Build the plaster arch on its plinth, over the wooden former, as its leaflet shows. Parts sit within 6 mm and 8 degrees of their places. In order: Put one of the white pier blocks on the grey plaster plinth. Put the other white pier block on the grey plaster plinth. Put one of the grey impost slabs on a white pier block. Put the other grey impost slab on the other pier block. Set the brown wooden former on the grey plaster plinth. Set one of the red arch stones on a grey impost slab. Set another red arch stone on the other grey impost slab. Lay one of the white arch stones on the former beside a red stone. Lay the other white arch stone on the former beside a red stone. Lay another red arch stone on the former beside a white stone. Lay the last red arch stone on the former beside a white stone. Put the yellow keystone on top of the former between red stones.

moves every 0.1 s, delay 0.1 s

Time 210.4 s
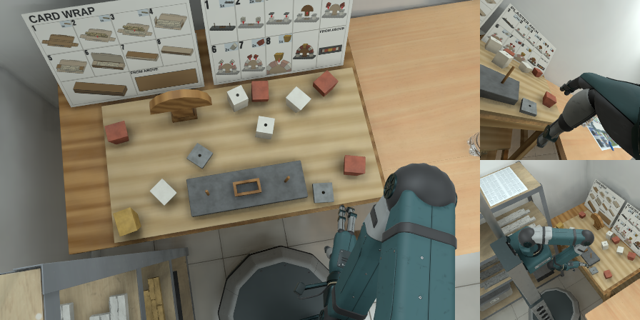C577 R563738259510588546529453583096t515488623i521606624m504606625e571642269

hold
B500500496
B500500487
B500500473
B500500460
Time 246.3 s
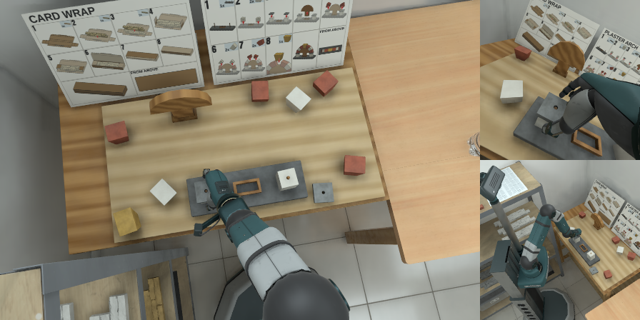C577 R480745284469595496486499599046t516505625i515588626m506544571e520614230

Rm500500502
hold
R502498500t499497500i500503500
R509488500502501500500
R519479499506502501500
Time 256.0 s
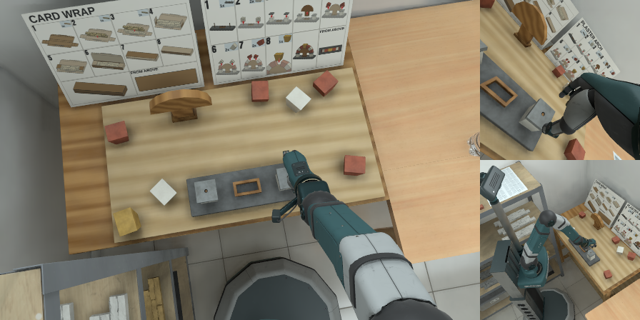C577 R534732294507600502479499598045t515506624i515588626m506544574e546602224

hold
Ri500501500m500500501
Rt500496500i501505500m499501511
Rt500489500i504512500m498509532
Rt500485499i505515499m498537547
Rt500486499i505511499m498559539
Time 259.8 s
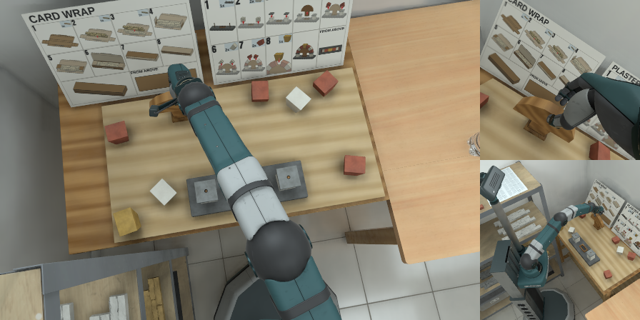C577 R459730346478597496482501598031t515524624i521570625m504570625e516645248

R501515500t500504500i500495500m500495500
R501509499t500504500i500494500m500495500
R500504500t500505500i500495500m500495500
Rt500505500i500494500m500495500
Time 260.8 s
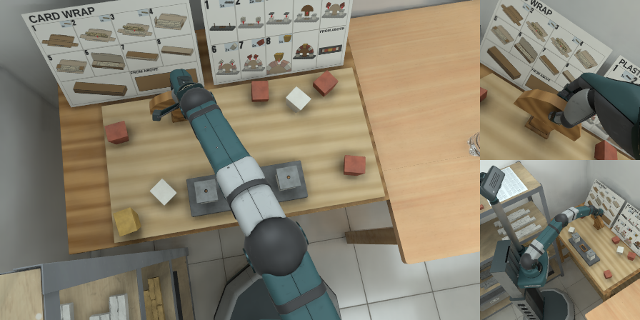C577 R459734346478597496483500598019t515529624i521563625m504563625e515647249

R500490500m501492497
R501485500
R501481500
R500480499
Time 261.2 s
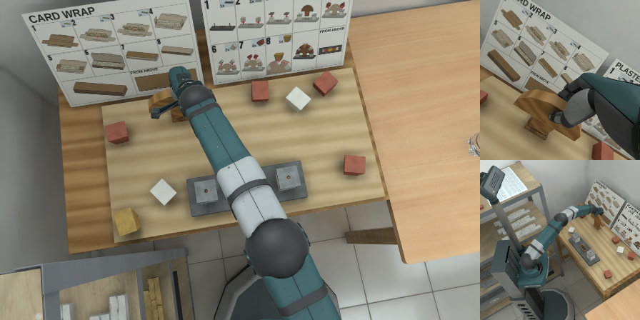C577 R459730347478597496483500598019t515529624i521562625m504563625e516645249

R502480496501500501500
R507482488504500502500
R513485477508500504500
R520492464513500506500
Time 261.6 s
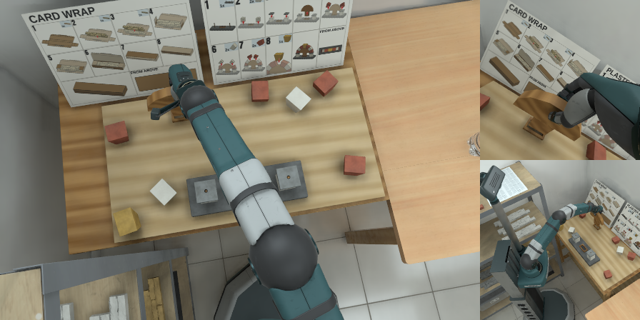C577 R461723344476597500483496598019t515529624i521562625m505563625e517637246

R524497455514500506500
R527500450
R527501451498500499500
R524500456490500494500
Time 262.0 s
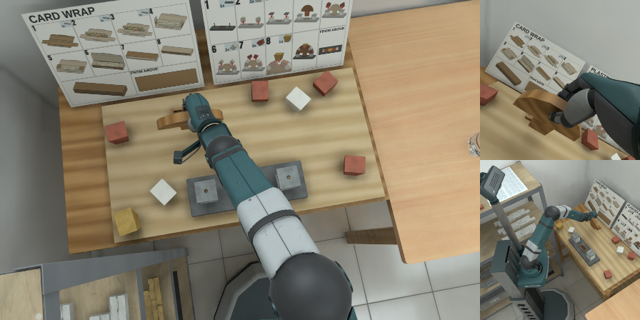C577 R471721325469594514484480597019t515529624i521562625m505563625e523618235

R519500464486500492500
R514500474487500493500
R509500483491500495500
R505500491
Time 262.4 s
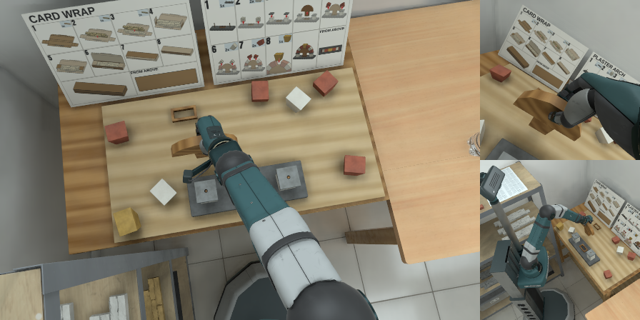C577 R479722310478598497482499598019t515529624i521562625m505563625e527609228

hold
R500499500
hold
B502500500
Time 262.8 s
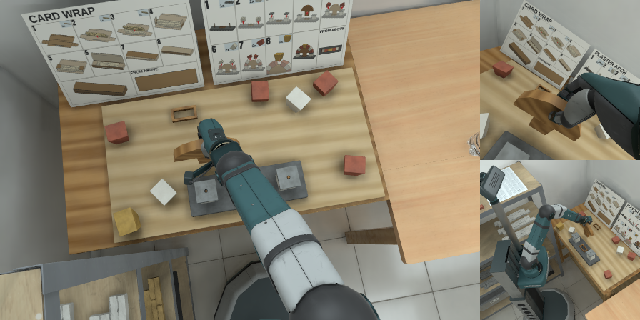C577 R480721309479598496482500598019t515529624i521562625m505563625e527609227

B512500500
B527500500
B539500500
B540500500
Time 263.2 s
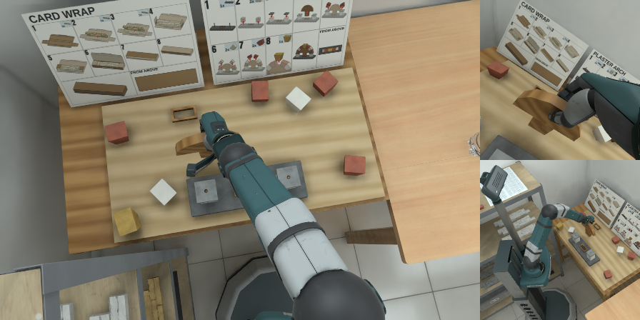C577 R482721316479598497482500598019t515529624i521562625m505563625e529609232

B530500500
R499497497500500500500 B515500500
hold
R500498498
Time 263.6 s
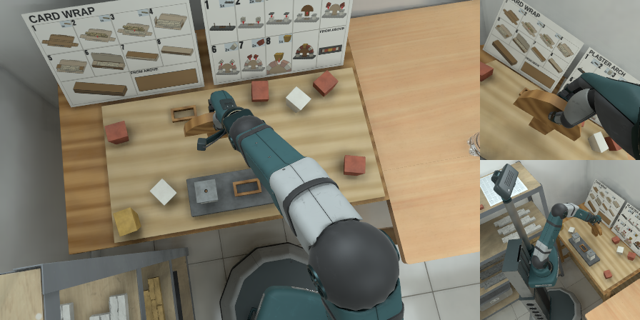C577 R486722327479598496482500598019t515529624i521562625m505563625e533609244

hold
hold
hold
hold
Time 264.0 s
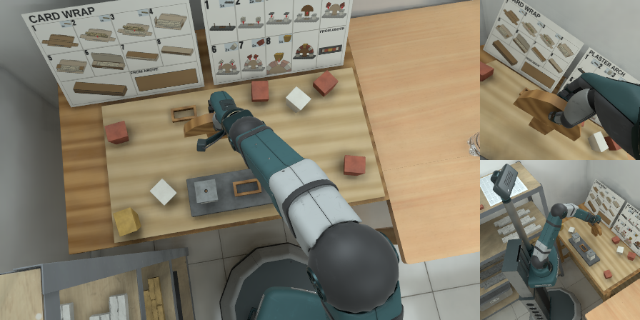C577 R486722326479598496482500598019t515529624i521562625m505563625e533609244

R507498488505500502500t503521493m500493497
R514498475509500504500
R521498461514500506500
R526497453515501507500
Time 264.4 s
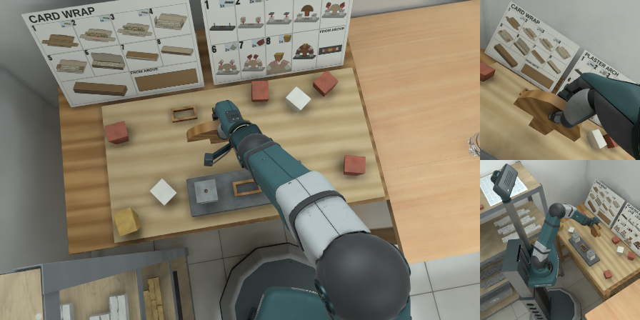C577 R491721317474596508482487598019t516529624i521562625m504563625e536604239

R528497450507501503500
R527497451497501498500
R524497456489500494500
R520498463485500493500
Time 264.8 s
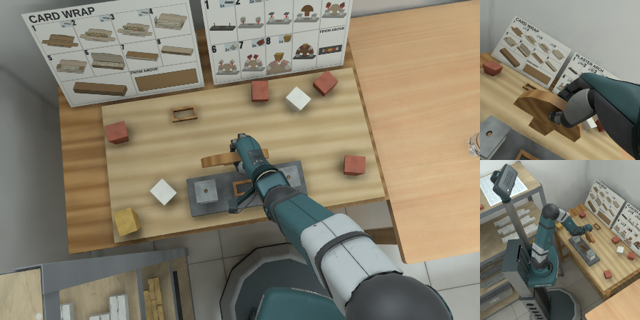C577 R501720299472595511484484597019t516529624i521562625m504563625e540598231

R514503474487501494500
R509507484492501497500
R504505493
hold
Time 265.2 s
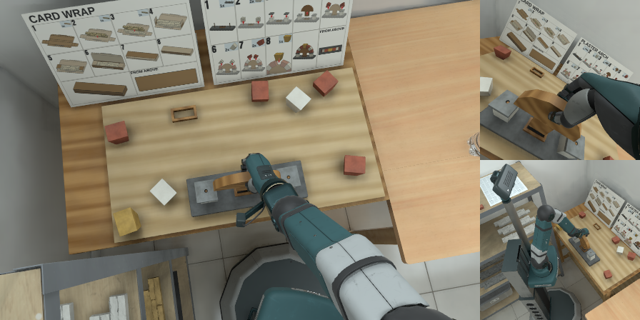C577 R507722289479598498484499599019t516529624i521562625m504563625e544594224

hold
hold
R499504500500499499500
R499507499501498499500
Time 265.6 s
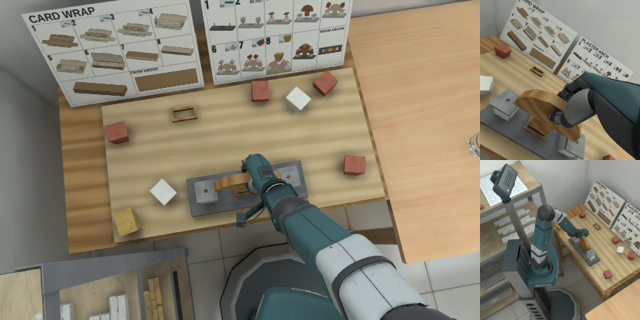C577 R507722289479598497484499599019t516529624i521562625m504563625e544594224

R499507500
R500505500
R501505500
R501504500
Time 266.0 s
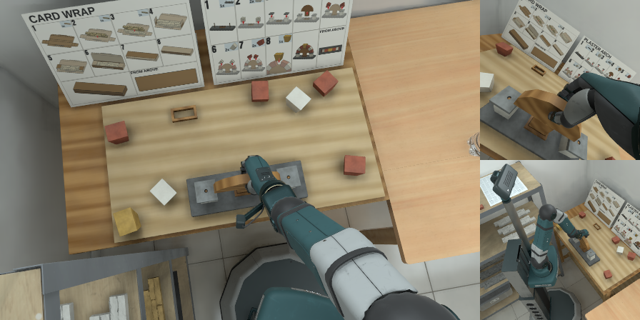C577 R507725289480598498482499598019t516529624i521562625m504563625e542596227

R500502500
hold
hold
R500503500
R500506500
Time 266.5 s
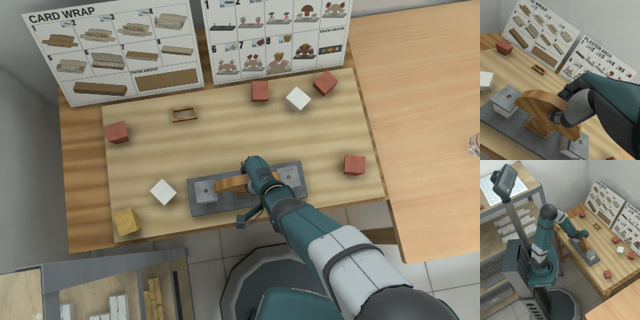C577 R507726289480598498482499598019t516529624i521562625m504563625e542596228

hold
hold
R500500499
hold
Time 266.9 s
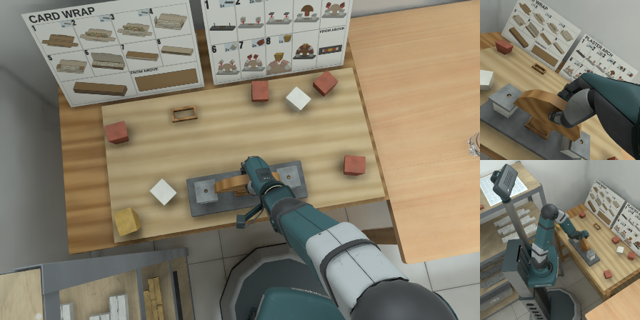C577 R507728289480598498482499598018t516529624i521562625m504563625e541597229

R500501500t502516495i500489496m500495498
Rt501505499i500496499m500498499
Rt500499500i500501500m500501500
Rt500497500i500503500m500503500
Rt500495500i500505500m500505500
Rt500494500i500508500m500508500
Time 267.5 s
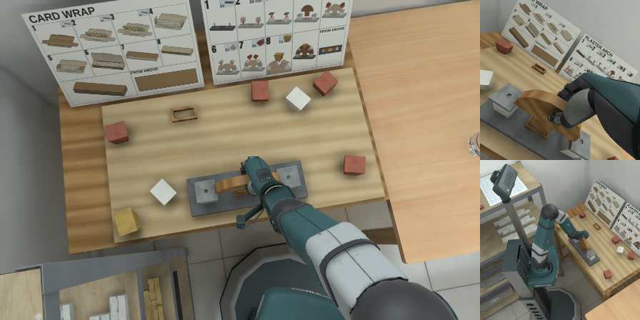C577 R507728289480598498482499598022t515527624i521564625m504565625e541597230

Rt500496500m500506500
Ri500504500m500503500
hold
Ri500499500
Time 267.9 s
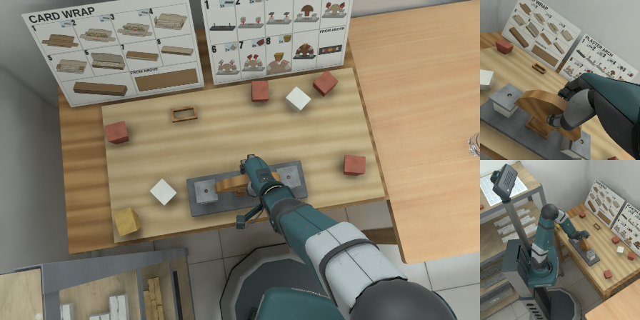C577 R506728289480598498482499598034t515522624i521571625m504572625e541597230

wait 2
R500483500501500501500t500488500i500512500m500512500
R497468502504500503500t500479500i500521500m500521500
R482469509511500508500t500481500
R466482519516499514500
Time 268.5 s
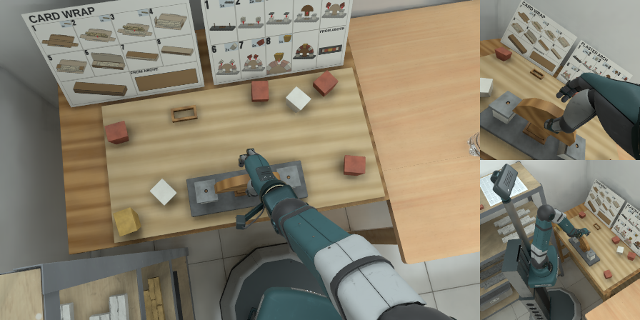C577 R505719290477597503483493598062t515509625i521586626m504586625e544594224

R456499526518499517500
R453512526518499519500
R452520525515499520500
R451524526511499519500
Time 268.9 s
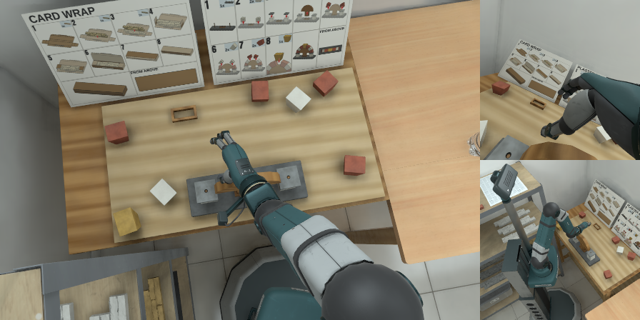C577 R486719301454585525487465593076t515501624i521592625m504592625e535601233

R449527528503500516500
R448529530494500511500
R449528530487500505500
R451526530482501500500
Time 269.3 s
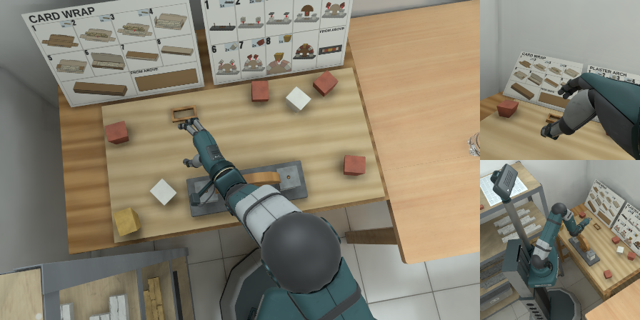C577 R464730313439575524493464593076t515501624i521592625m504592625e520619248

R453524529480501496500
R457522527481501495500
R466518522486501495500
R477513515491501496500
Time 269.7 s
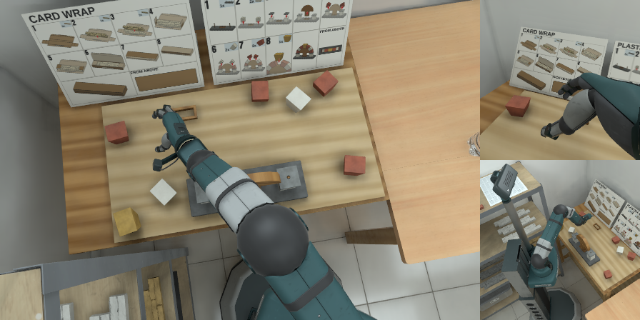C577 R443741325444582502494493600076t515501624i521592625m504592625e511633252

R489507508
R497502503
R501500501500500500500
hold
hold
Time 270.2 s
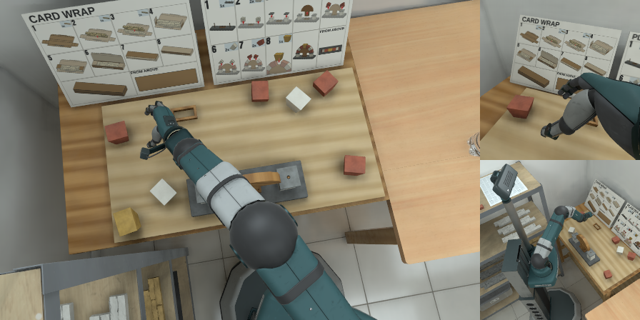C577 R440743327445583499494497600076t515501624i521592625m504592625e510636253

B494500500
B487500500
B486500500
hold
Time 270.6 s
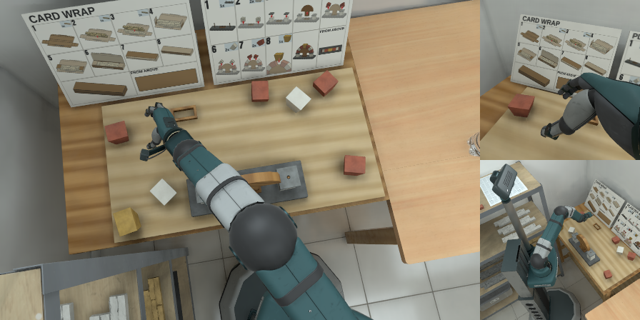C577 R439743325445583499494497600076t515501624i521592625m504592625e509636251

hold
hold
hold
R499499498
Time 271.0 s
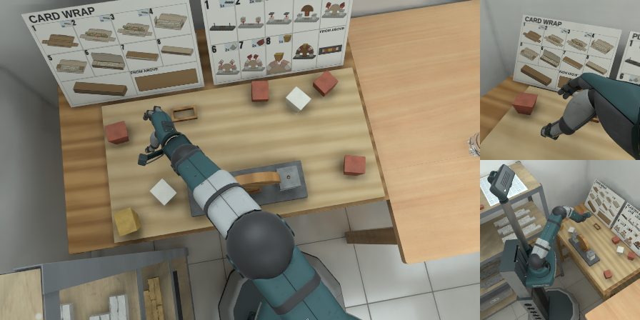C577 R439743323445583499494497600076t515501624i521592625m504592625e509636249

hold
hold
hold
hold
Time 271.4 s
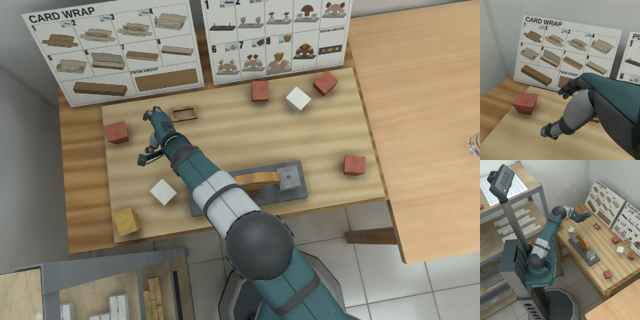C577 R439743323445583499494497600076t515501624i521592625m504592625e509636249

R489502503500500501500
R477504506499500503500
R463507509499501506500
R456508511498502508500
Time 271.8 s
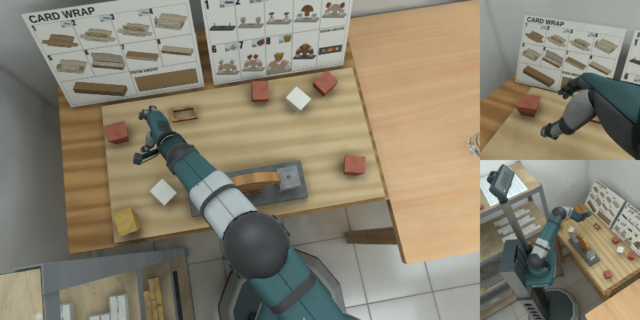C577 R434744324443582499494497600076t515501624i521592625m504592625e507639250

R457509511498502507500
R462509510499501506500
R475510507500501504500
R486511504500500503500
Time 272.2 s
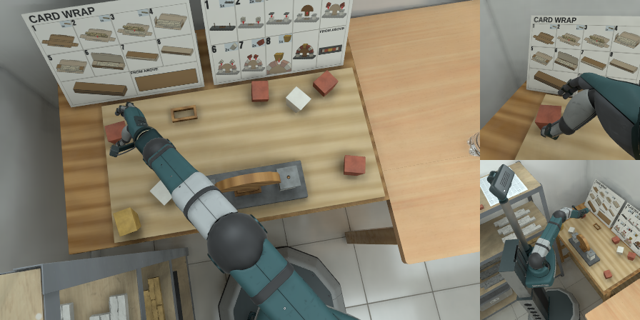C577 R416748328436577497496500600076t515501624i521592625m504592625e500654250

R495507502
hold
hold
R500499500500500500500
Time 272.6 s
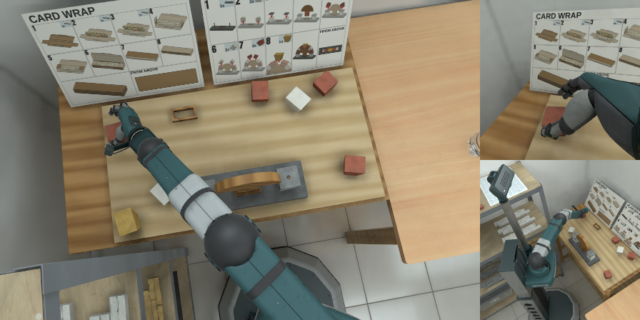C577 R412751329434575498496500600076t515501624i521592625m504592625e499661250

hold
hold
R501508500t500505500i500495500m500495500
R501517501
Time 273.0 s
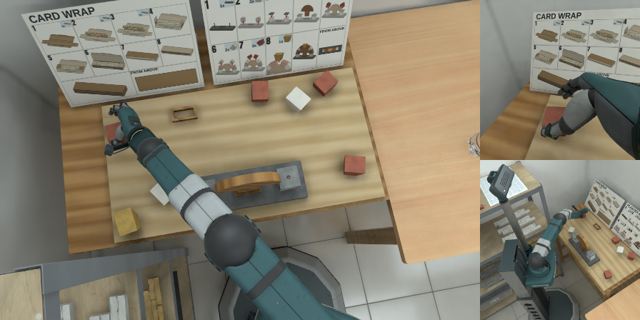C577 R412751329434575498496500600076t515501624i521592625m504592625e499661250

R501522501t500505500i500495500m500495500
R501521500t500505500i500495500m500495500
R501517500t500505500i500495500m500495500
R501512500t500505500i500495500m500495500
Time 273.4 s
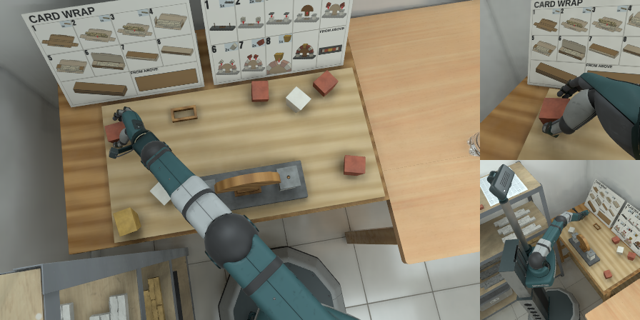C577 R412760329434575498496500600063t515507624i521585625m504586625e498668251

Rt500504500i500495500m500495500
R500501500t500504500i500495500m500495500
Rt500504500i500495500m500495500
Rt500504500i500495500m500499500
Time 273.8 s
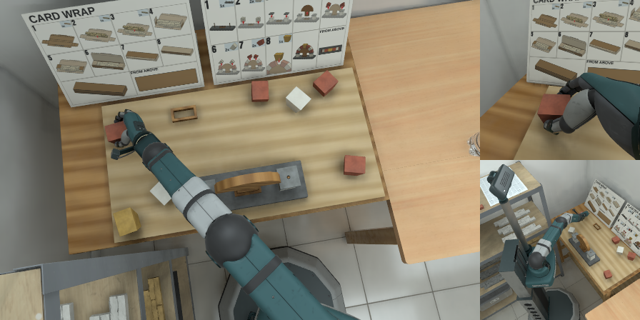C577 R412762329434575498496500600052t515512624i521578625m504580625e498671251

Rt500499500i500495500m500501500
Ri500495500
Rt500507499m500497499
Rt501517498i500492498m500494499
Rt501524496i499489497m500492498
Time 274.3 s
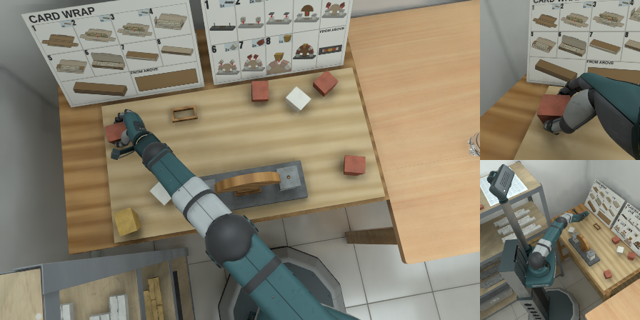C577 R412762329434575498496500600050t515512624i521575626m504579625e498671251

Ri499488497m500493499
Rt501522496i499486497m500492499
hold
hold
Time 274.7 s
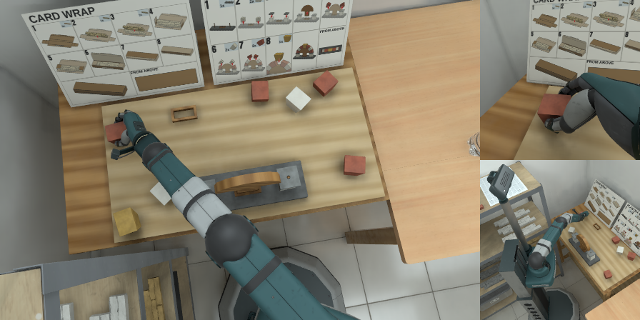C577 R412762329434575498496500600047t515515624i521575625m504578625e498671251

R501489499506497500500
R501479499514493500500
R501475497524489500500
R502478493533487499500
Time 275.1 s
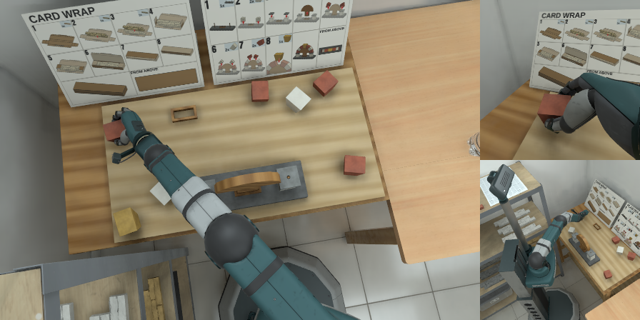C577 R412756329434575504490486598047t515515624i521575625m504578625e498667251

R503482488537487496500
R505487483538488493500
R506494479536490488500
R507501477534491483500
